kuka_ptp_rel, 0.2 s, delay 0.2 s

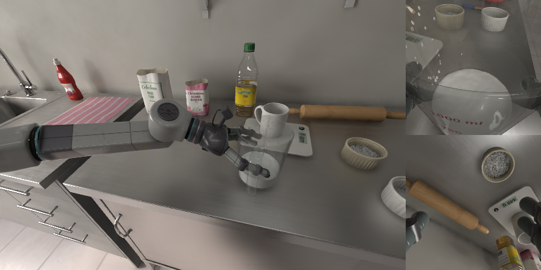R joints 142 35 -115 36 -59 101 45, 738 -359 264, 17 19 -97, -73 68 0, 97, tips 0 -58 145, 12 57 147, -12 57 147. L joints 120 54 -112 110 -25 28 -156, 580 -2 93, 14 -90 -42, -98 -17 5, 105, tips 0 61 146, 12 -62 147, -12 -59 147. Torso joints 131. Camera 249 25 396, 76 25 -60, 26 -96 -8

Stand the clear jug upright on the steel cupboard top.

R: PTP_REL {A1 -0.21, A2 0.12, A3 -0.02, A4 0.23, A5 0.00, A6 -0.19, A7 0.06}
R: GRIP(97.9)
L: PTP_REL {A1 -0.69, A2 -0.03, A3 0.22, A4 -0.08, A5 -0.23, A6 -0.11, A7 -0.17}
L: GRIP(90.0)
SET_torso({t1 1.4})
